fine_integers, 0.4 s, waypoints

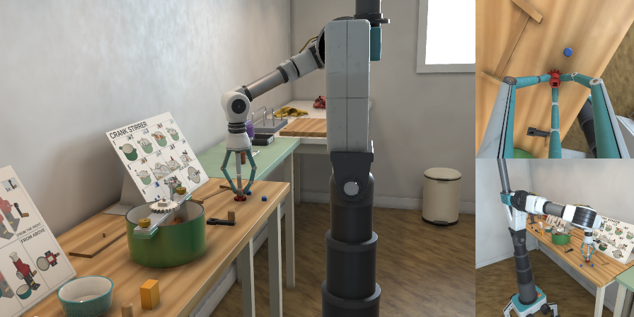R 370 -409 32, 0 -1 -100, -95 30 0, 18, tips 0 -16 198, 13 9 199, -12 8 199. Base. Camera -14 1135 542, 24 -94 -24, -97 -23 -4
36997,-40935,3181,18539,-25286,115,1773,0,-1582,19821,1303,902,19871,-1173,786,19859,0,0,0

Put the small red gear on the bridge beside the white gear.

37654,-38210,8829,18306,-25458,97,299,0,188,19207,-901,-639,18872,904,-498,18951,2,6,2
